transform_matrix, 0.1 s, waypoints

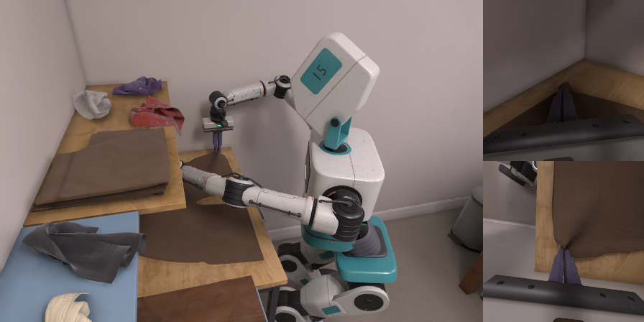R 532 -295 821, 5 -10 -99, 92 40 0, 4. L 824 -29 794, 88 -18 -44, -20 -98 0, 2. Base. Camera 241 902 1575, 12 -82 -55, -99 -16 3
right matrix: -0.399 0.916 0.050 0.532 0.910 0.402 -0.105 -0.295 -0.116 0.004 -0.993 0.821; gripper: 0.004
left matrix: 0.435 -0.203 0.877 0.824 -0.091 -0.979 -0.181 -0.029 0.896 -0.001 -0.445 0.794; gripper: 0.002
base: 0.000 0.000 0.000

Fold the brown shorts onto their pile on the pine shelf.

right matrix: -0.397 0.917 0.051 0.532 0.908 0.400 -0.128 -0.269 -0.137 -0.004 -0.991 0.862; gripper: 0.000
left matrix: 0.410 -0.186 0.893 0.813 -0.077 -0.983 -0.169 -0.012 0.909 0.001 -0.418 0.811; gripper: 0.001
